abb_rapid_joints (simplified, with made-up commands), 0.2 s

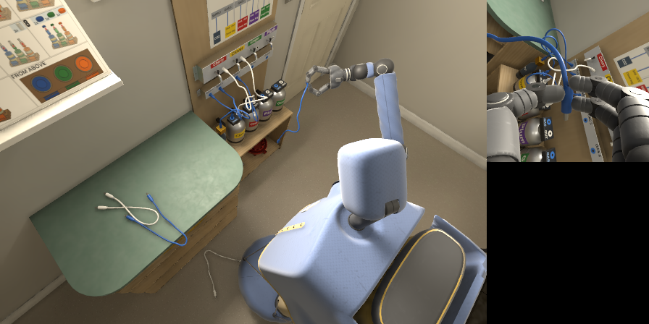R joints -11 53 53 109 -82 28 88, 582 -603 1075, 63 72 -28, 60 -22 77, 6, tips 0 -16 157, 15 10 161, -15 15 160. Torso joints 640. Base. Camera 151 317 1950, 32 -36 -88, -69 -72 5
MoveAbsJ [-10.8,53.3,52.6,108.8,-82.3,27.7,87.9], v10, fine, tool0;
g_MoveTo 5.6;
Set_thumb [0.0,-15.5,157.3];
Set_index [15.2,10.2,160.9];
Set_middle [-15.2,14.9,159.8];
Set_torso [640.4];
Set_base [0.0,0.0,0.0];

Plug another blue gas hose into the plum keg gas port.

MoveAbsJ [-13.2,50.1,52.4,105.8,-81.2,23.7,88.0], v400, fine, tool0;
g_MoveTo 0.0;
Set_thumb [0.0,0.2,148.0];
Set_index [15.2,-4.9,151.4];
Set_middle [-15.2,0.1,151.7];
